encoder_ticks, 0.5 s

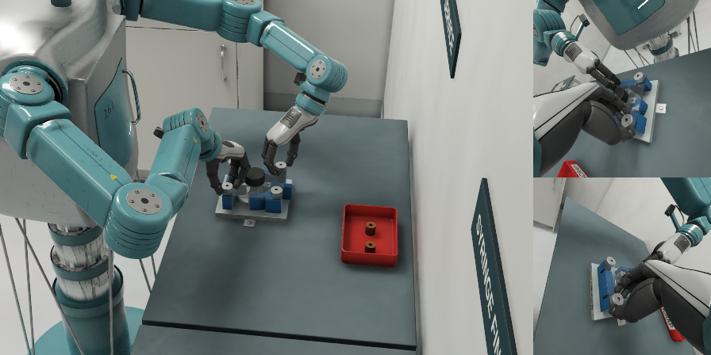R joints 76 39 -91 131 43 -63 48, 367 -43 72, 0 -1 -100, 64 77 0, 23, tips 15 28 124, 24 66 125, 7 66 125. L joints 82 15 -84 61 114 -85 -91, 475 45 72, 0 1 -100, 70 72 1, 23, tips 16 -29 124, 25 -67 126, 6 -66 125. Torso joints 344. Base. Camera 600 -1296 1062, -9 79 -61, 99 12 0
2912,2496,1015,3536,2539,1326,2590,23,15,28,124,24,66,125,7,66,125,2981,2213,1087,2741,3348,1077,1012,23,16,-29,124,25,-67,126,6,-66,125,344,0,0,2048

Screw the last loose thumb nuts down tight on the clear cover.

3026,2476,945,3328,3141,1500,1689,28,15,26,124,24,68,125,7,68,125,2980,2414,1040,3099,3142,1459,1698,27,16,-26,124,24,-68,125,6,-68,125,344,0,0,2048
